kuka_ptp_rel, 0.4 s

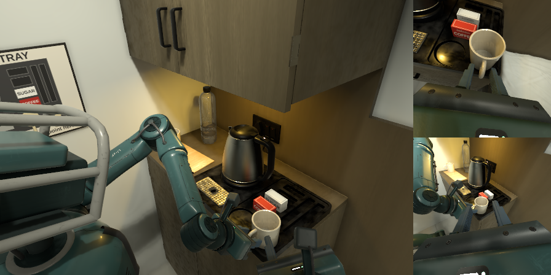R joints 87 89 -56 129 125 -44 -33, 394 -202 239, 55 77 -33, 83 -46 30, 46. L joints 115 0 -104 109 -116 89 116, 447 -58 64, 75 7 -65, 8 -100 -1, 35. Torso joints 248. Base. Camera 125 -399 629, 45 75 -49, 84 -53 -5

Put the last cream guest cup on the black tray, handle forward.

R: PTP_REL {A1 0.01, A2 -0.12, A3 0.00, A4 -0.03, A5 -0.15, A6 -0.03, A7 0.14}
L: PTP_REL {A1 2.90, A2 1.51, A3 3.96, A4 4.48, A5 3.84, A6 3.50, A7 1.04}
